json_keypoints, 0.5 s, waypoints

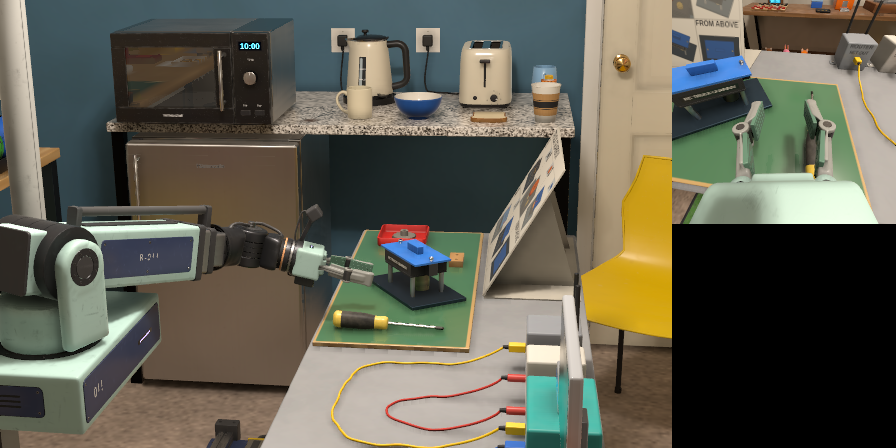R 463 477 97, 96 14 -25, 16 -99 5, 52. Base. Camera 763 -1479 779, -17 94 -28, 98 17 -2
{"arm": {"points": [348.5, 460.4, 127.3, 457.8, 512.5, 95.1, 469.0, 441.6, 98.5]}, "base": [0.0, 0.0, 0.000]}

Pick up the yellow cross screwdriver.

{"arm": {"points": [315.0, 420.9, 70.9, 434.0, 459.4, 64.4, 435.5, 387.5, 64.3]}, "base": [0.0, 0.4, 0.000]}
